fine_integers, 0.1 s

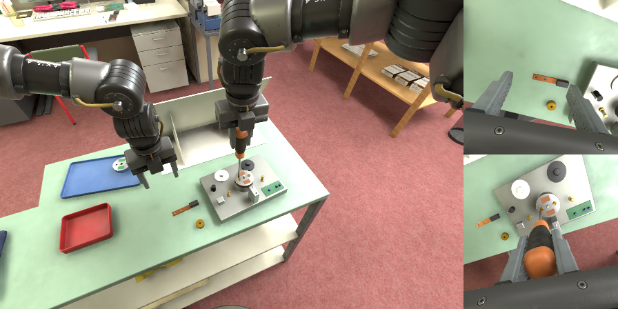R 529 -5 238, 0 0 -100, 31 -95 0, 29. L 483 213 132, 0 0 -100, 49 -87 0, 72. Base. Camera 128 3 649, 65 2 -76, 3 -100 0
52947,-502,23783,-30990,-4965,-50,2874,48284,21271,13211,30361,7928,-64,7215,0,0,0

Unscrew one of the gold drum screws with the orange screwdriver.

52977,-564,23825,-31244,3054,-3,0,48272,21260,13210,30364,7928,-63,7215,-6,0,3
